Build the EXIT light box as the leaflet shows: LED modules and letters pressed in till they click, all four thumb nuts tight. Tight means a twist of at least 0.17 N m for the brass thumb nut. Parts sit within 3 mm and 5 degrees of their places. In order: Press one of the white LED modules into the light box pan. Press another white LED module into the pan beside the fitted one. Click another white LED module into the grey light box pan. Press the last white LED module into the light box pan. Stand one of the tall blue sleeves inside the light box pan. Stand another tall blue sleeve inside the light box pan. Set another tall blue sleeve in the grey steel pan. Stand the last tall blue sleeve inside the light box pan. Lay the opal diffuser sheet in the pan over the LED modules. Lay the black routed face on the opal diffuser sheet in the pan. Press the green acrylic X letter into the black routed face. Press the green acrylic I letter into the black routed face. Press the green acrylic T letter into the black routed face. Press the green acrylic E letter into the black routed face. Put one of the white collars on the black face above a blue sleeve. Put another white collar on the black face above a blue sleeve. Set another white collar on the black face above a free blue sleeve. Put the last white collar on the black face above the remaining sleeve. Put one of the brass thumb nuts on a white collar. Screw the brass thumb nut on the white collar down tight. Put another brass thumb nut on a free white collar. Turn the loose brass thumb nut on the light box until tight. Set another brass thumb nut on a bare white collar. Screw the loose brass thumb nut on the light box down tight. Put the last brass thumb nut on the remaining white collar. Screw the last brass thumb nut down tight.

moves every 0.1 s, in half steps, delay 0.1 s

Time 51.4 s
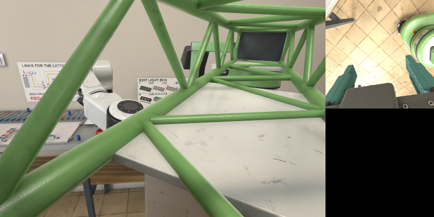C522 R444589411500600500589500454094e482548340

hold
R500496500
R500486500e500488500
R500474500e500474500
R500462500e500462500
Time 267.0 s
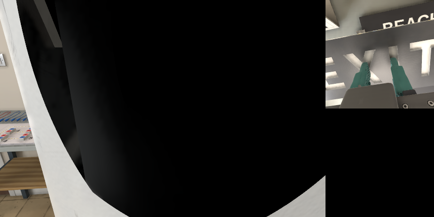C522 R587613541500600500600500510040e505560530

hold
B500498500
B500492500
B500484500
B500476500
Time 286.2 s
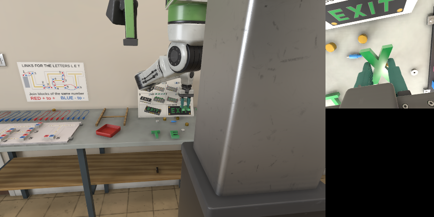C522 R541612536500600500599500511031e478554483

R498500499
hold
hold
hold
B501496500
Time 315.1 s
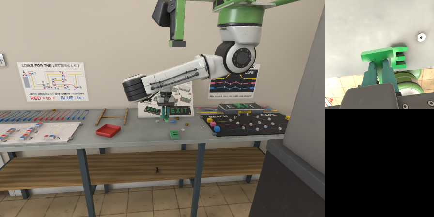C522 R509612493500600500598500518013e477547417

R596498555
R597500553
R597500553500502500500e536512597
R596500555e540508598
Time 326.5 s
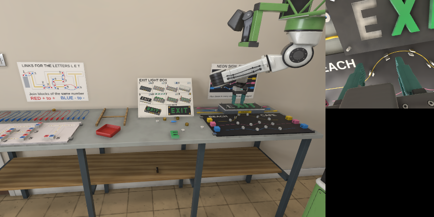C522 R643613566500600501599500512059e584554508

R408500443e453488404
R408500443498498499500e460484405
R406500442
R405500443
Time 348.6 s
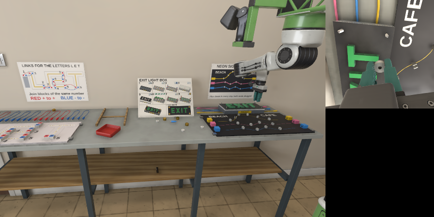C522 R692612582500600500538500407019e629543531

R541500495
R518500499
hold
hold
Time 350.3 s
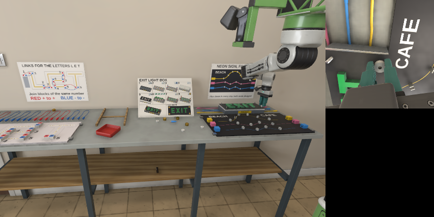C522 R702622581500600500538500407019e639547530

hold
hold
R498504499
R498510499
R500514500
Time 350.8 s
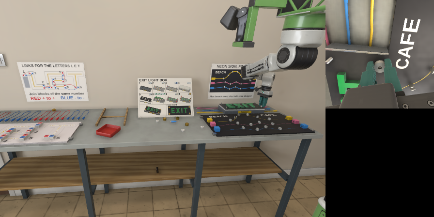C522 R702623581500600500538500407019e639547530

R500512500502500501510
R500506500502500501509
hold
hold
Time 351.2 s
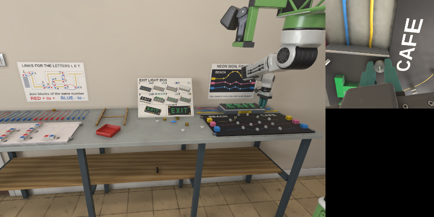C522 R702625581500600500538500407019e640548530

hold
hold
hold
hold
R500488500
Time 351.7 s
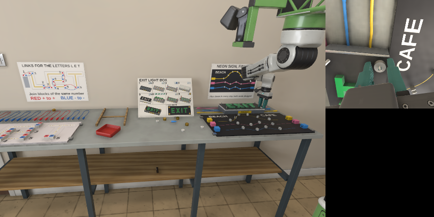C522 R702625581500600500538500407028e640548530

R498476499
R492460497
R483452490500500500522
R461458479e440484501
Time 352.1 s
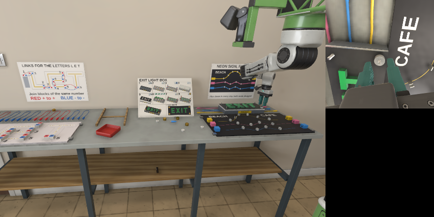C522 R701619580500600501538501407028e638546530

R439472468e416488493
R419486458
R408496453
R403502450
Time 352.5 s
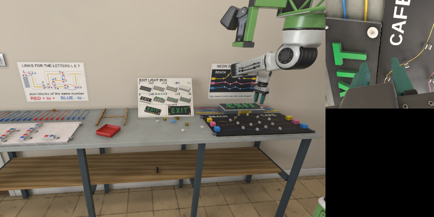C522 R687613573500600501538501407047e621544529

R403502450e399508459
R403502450e402502454
R403500450e406502449
R403502450e410500444
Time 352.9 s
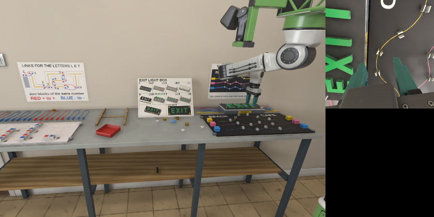C522 R669614564500600501538501407050e599546520

R402502451
R402500451
R403502450
R405500451
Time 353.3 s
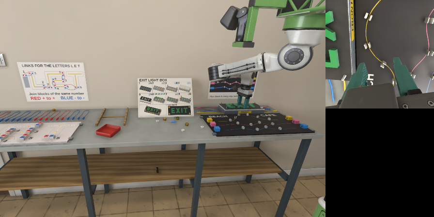C522 R646614552500600501538501407050e581546507

R405500451e432486423
R405500451
R405502451
R404502452
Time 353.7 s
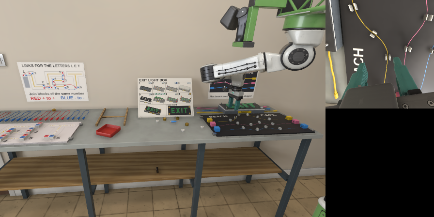C522 R628614543500600501538501407050e566544489

R405500451
R405500451e460478412
R405500451
R405500451
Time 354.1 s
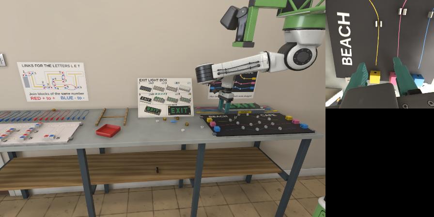C522 R605614531500600501538501407050e555541469

R405500451
R404500452
R406500452
R412500454e493478428
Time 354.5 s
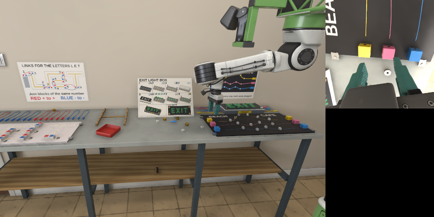C522 R585615520500600501538501407050e550537450

R421500460e496480440
R441500469e501490458
R464500481e502496474
R483500493e500494490
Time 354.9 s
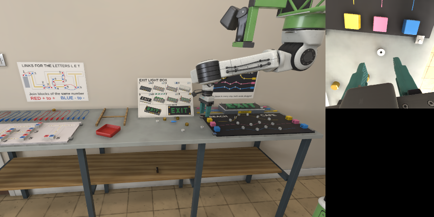C522 R570615512500600501538501407050e549534436

Re500498500
hold
hold
hold
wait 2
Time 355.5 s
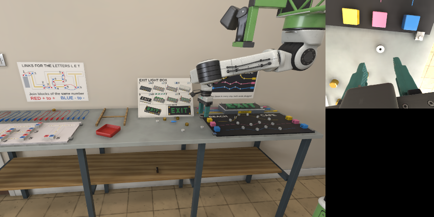C522 R568615512500600501538501407050e550533435

hold
R502510501498500499490
R503522500
R501540498
R500554497
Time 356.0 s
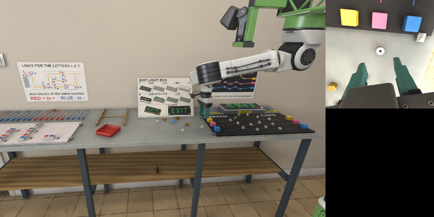C522 R569618512500600500538500407050e550535435

R501562498
R501562498
R501554498
R501544498
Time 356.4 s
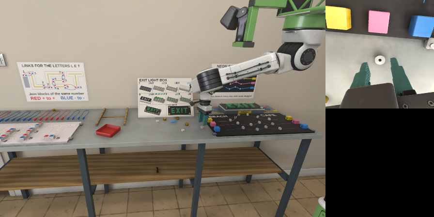C522 R569631512500600500538500407040e552542436

R500528500
R502516501
R500506500
hold
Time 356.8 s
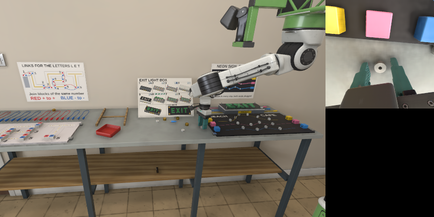C522 R569637512500600500538500407040e553547437

R500500500500500500460
hold
hold
hold
hold
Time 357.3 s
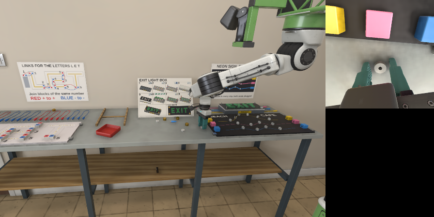C522 R569637512500600500538500407035e553547437

hold
hold
hold
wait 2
R500488500e496488499
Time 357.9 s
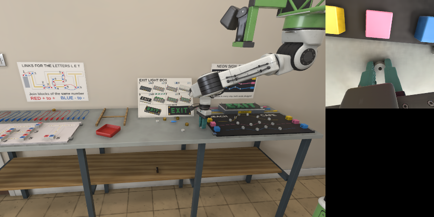C522 R569637512500600500538500407020e553547437

R500472500e492478497
R500452500e490470493
R501434498e489462492
R502422501e487454493
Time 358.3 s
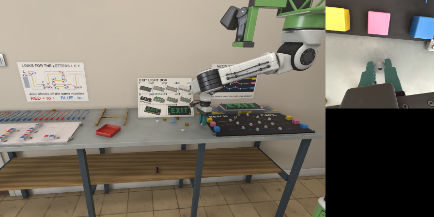C522 R569632512500600500538500407020e552543437

R507422507
R518436526
R532454545500500500500
R545476567
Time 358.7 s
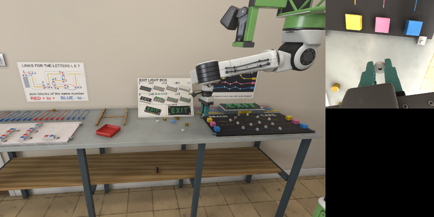C522 R572615515500600500538500407020e550534437

R554490582
R561498589
R563500590e520508606
R562500592e525504605
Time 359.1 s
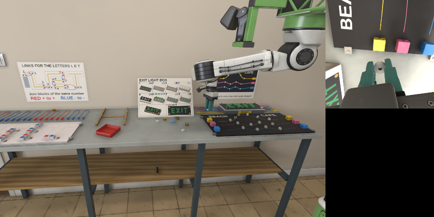C522 R583613533500600499538499407020e551536456

R562498592
R562498592
R562498592
R563500590
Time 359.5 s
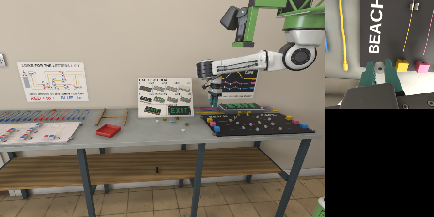C522 R596613553500600499538499407020e558537479

R563500590e556500590
R560500591e563496590
R560498591
R563500590
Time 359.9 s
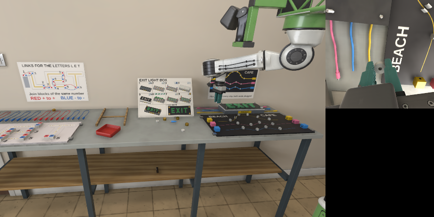C522 R610613572500600499538499407020e570538499

R560500591
R557498586
R549498575
R537500554
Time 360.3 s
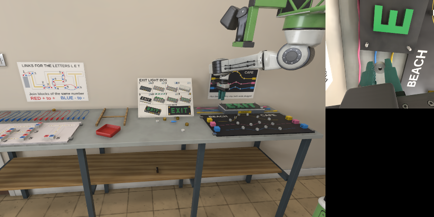C522 R622613591500600499538499407020e588538515

R523500534
R510498517
hold
hold
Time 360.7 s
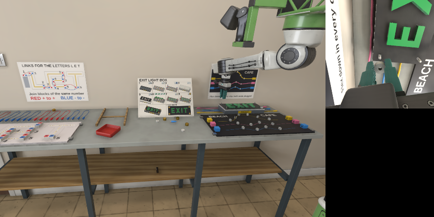C522 R627613597500600500538500407020e598538522

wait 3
R498500499
hold
R498500499
hold
hold
R500506500
R500512500
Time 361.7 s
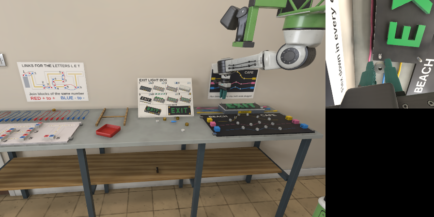C522 R626613597500600500538500407020e597538522

R498522499
R498528499e506506502
R500528500e507510500
R500522500e506510499
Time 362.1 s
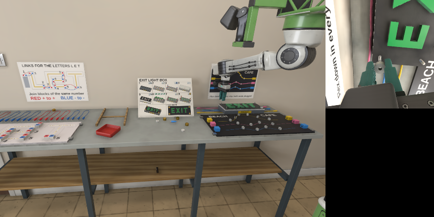C522 R626616597500600500538500407020e599540522

R501518498
R500514500
R500508500
R500506500
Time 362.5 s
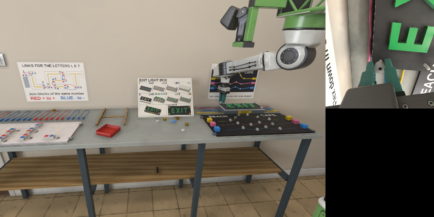C522 R626621597500600500538500407020e600542522

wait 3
R500508500
hold
R501506498
hold
R500506497
